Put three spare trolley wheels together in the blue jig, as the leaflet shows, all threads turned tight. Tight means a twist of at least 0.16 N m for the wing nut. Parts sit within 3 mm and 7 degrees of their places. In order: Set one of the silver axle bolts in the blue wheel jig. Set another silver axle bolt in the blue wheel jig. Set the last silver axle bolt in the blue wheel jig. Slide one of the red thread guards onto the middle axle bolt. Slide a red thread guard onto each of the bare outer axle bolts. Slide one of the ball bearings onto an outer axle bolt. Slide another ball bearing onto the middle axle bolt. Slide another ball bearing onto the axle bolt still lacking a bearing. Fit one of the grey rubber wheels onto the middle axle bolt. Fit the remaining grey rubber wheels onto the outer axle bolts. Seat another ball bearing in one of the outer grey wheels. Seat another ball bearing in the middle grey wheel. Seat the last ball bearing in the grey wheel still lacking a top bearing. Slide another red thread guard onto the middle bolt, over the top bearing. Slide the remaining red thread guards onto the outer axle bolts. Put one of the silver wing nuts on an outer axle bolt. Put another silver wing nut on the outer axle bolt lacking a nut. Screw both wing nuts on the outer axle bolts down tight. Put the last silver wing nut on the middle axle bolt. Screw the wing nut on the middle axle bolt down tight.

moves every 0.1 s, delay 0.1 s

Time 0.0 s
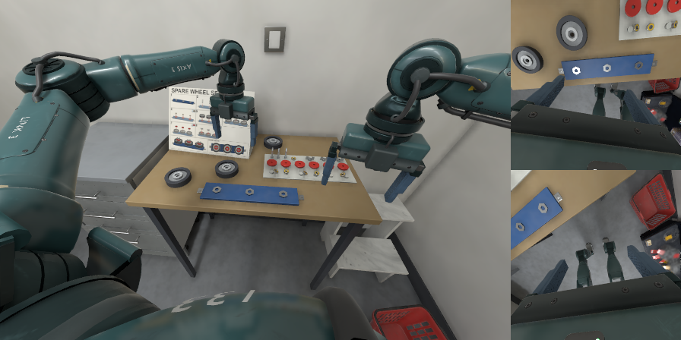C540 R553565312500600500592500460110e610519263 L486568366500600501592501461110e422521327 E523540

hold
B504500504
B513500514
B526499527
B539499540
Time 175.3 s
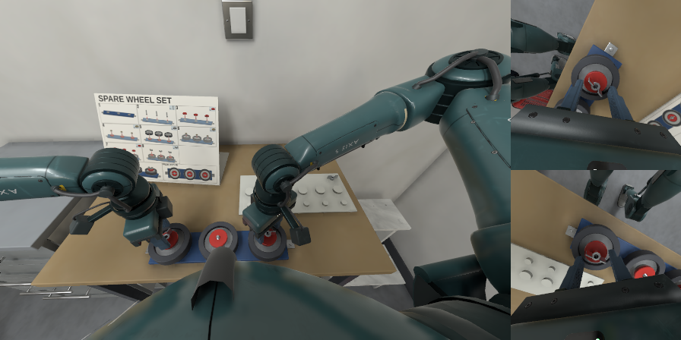C545 R509601299501600500433500426046e577523318 L447602296500600500456500590046e379529268 E490545

R500500500500447500500 L500500500500449500500
R500500500500447500500 L500500500500449500500e499500499
R500500500500447501500e500499499 L500500500500448500500
R500500500500447501500 L500500500500448500500
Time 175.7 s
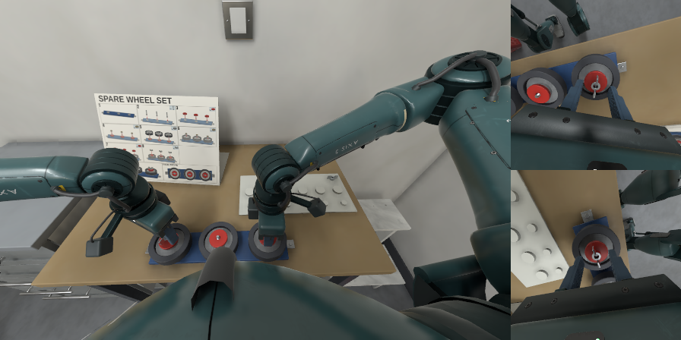C545 R509601299500600500506500400046e578524318 L447602296500600500406500533046e379529268 E490545

R500500500501447500500 L500500500500448500500
R500500500501447500500 L500500500500448500500e500500500
R500500500500447500500 L500500500500448500500
R500500500500447500500 L500500500500448500500
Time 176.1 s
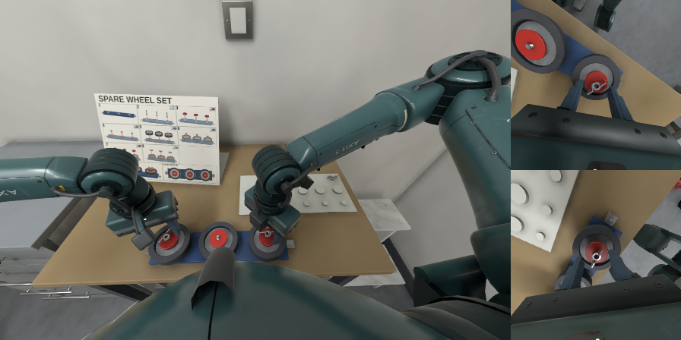C545 R509601299500600501576500435046e578524318 L447602296500600500410500456046e379530268 E490545

R500500500500447500500e500499500 L500500499500448500500e500500500
R499500500500450500500 L500500500500452500500
R500500500500469500500 L500500500500470500500
R500500500499489500500
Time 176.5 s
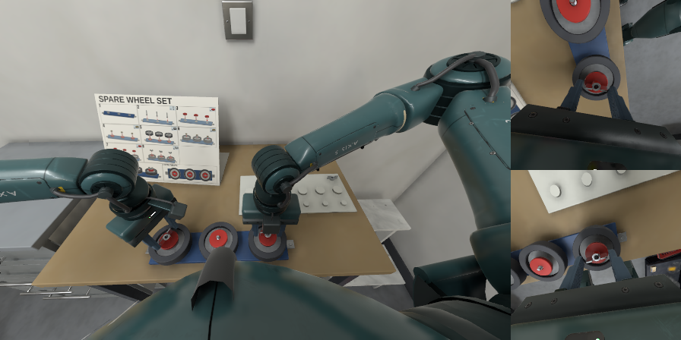C545 R509602299500600500600500504046e577524318 L447602296500600500462500408046e379530268 E490545

hold
hold
R500500500500501500460 L500500500500500500460
R500500500501501500460 L500500500500500500460
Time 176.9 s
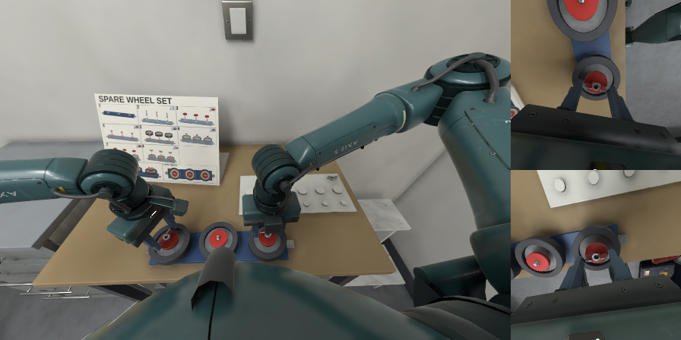C545 R509601299500600500600500508046e578524318 L447602296500600500465500406046e378530267 E490545

R500500500501500500460 L500500500500500500460
R500500500500500500490 L500500500500500500490
R500500500500504500490 L500500500500504500490
R500500500500525500490 L500500500500525500490
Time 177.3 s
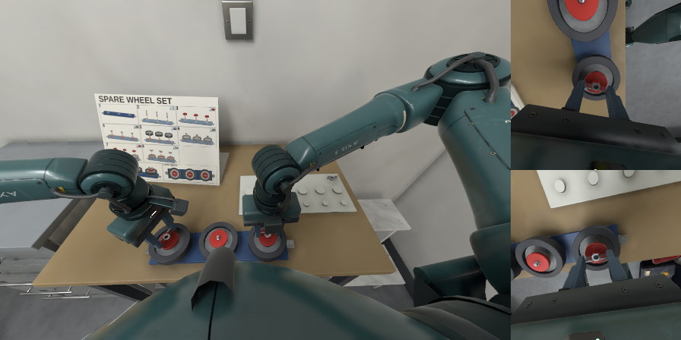C545 R509601299500600500600500507038e578524318 L447602296500600500464500407038e378530267 E490545

R500500500500547500500e500498499 L500500500500547500500e501497501
R500500500500557500500 L500500500500557501500
R500500500500559500500 L500500500500559501500
R500500500499559500500e500499500 L500500500500559500500e501499500
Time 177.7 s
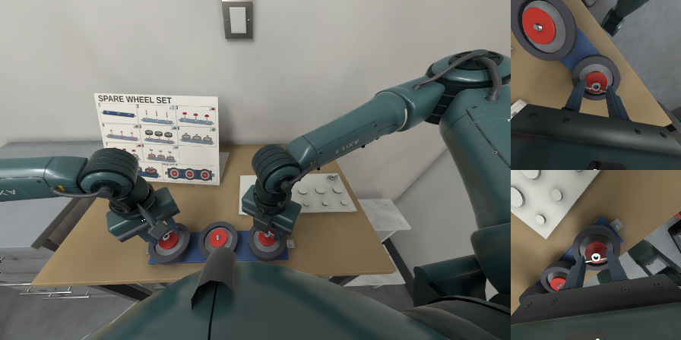C545 R509601299500600500581500442038e577523318 L447602296500600500413500451038e379529268 E490545

R499500500499559500500 L499500500500560500500
R499500500500559500500 L499500500500560500500
R500500500500560500500e500499500 L500500501500559500500e500498499
R500500500500560500500 L500500501501559500500
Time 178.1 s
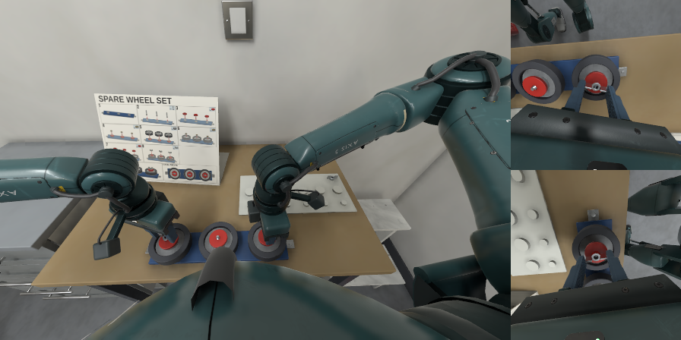C545 R509601299500600500505500400038e577524318 L447602296500600500407501538038e379530268 E490545

R500501500500559500500 L500500501501559500500
R499501500500559500500e499499500 L500500501501559500500e501497501
R499501500499560500500 L500500501501560500500
R500501500499559500500 L500500501501560500500
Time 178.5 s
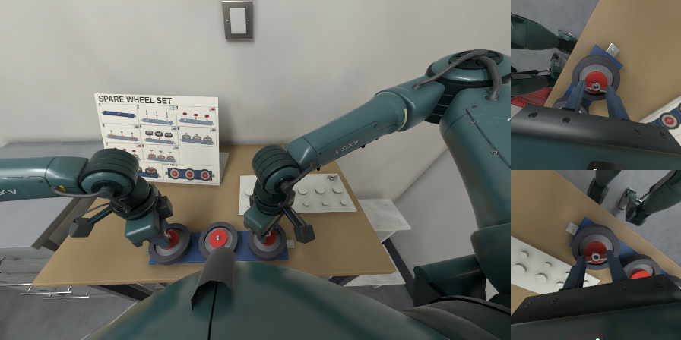C545 R509601299500600500425501434038e577523318 L447602296500600500471501596038e379529268 E490545

R500501500500555500500e500499500 L500500501501555500500
R499500500500535500500 L500500501501534500500
L500500501501512500500
hold
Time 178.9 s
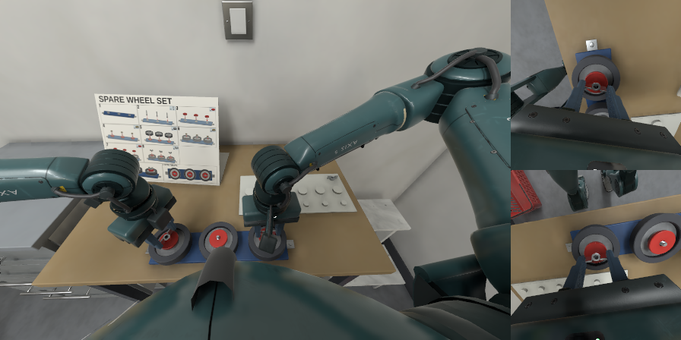C545 R509602299501600500400501492038e577523318 L447602296500600499534500594038e379529268 E490545

hold
R499500500500500501510 L500500501501500500510
R500500500500500501508 L500500501501500500508
hold
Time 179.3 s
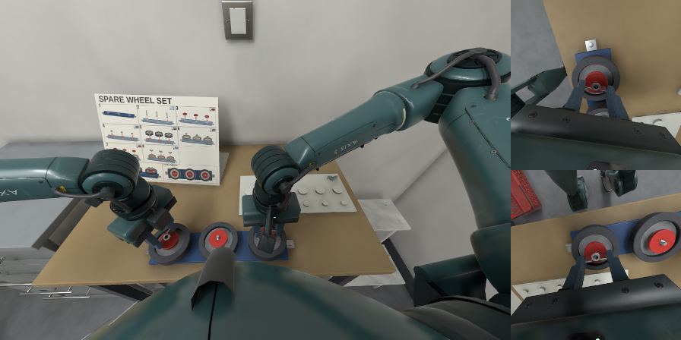C545 R509602299501600500400501492044e577523318 L447602296500600500535500594038e379529268 E490545

R500501500
hold
R500500500
R500500500500496500500 L500500500500496500500
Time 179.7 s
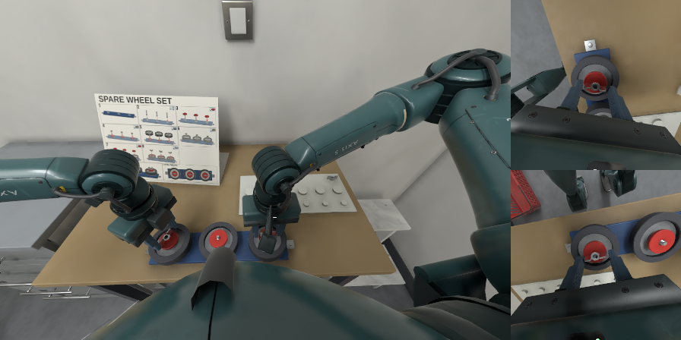C545 R509602299500600500400500492046e577523318 L447602296500600500535500594046e379529268 E490545

R500500500500475500500 L500500500500475500500e500498500
R500500500500453500500 L500500500500453500500
R500500500500443500500 L500500500500443500500
R500500500500441500500e502499500 L500500500500441500500e499500500
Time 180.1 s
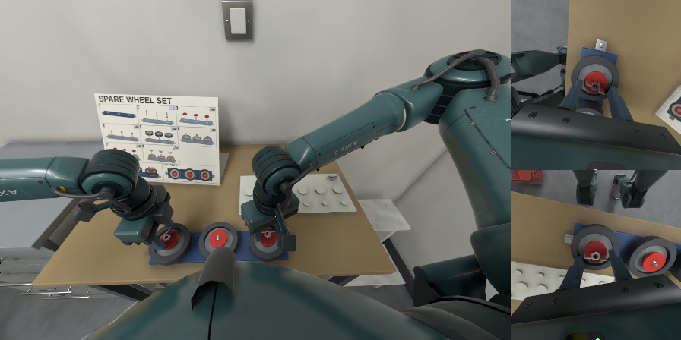C545 R509602299500600500415500447046e577524318 L447602296500600500488500599046e379529268 E490545

R500500500500441501500 L500500500500441500500
R500500500500441501500 L500500499500441500500
R500500500500441500500e500499500 L500500500500440500500e499500500
R500500500500441500500 L500501500500440500500
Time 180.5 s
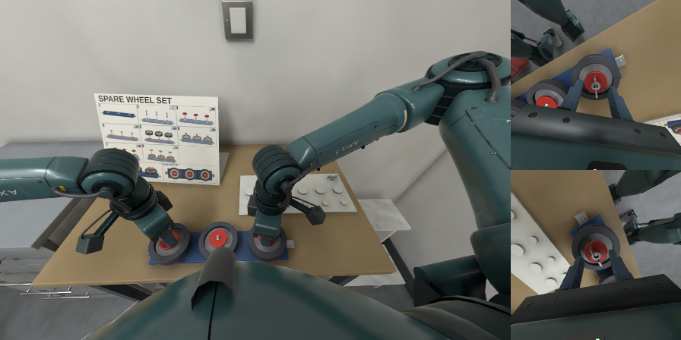C545 R509602299500600500488500401046e578524318 L447602296500600500415500553046e379529268 E490545

R500500500500441500500 L500500500500441500500
R500500501500441501500e501499500 L500500500500441500500e499499499
R500500500500440501500 L500500500500441500500
R500500500501440500500 L500500500500441500500
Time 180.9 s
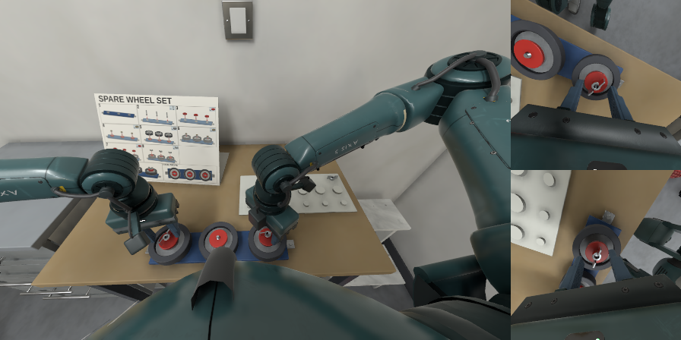C545 R509602299500600500570500429046e577524318 L447602296500600500406500466046e379530268 E490545

R500500500501441500500 L500500500500441500500e500501500
R500500500500445500500 L500500500500445500500
R500500500499466500500 L500500500500466500500
L500500500500488500500
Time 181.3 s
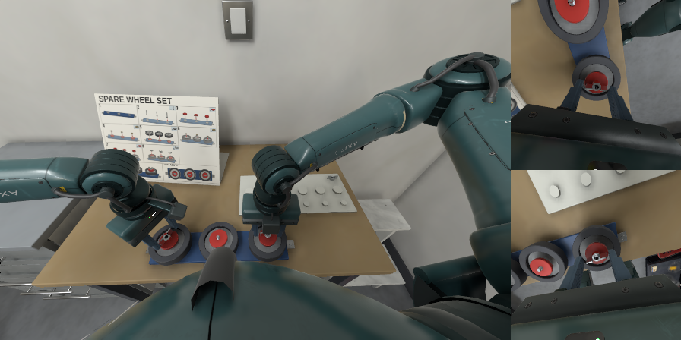C545 R509602299500600500600500504046e577524318 L447602296500600500461500408046e379530268 E490545

R500500500500499500500
L500500500500500500500
hold
R500499500500500500460 L500500500500500500460
R500499500500500500460 L500500500500500500460
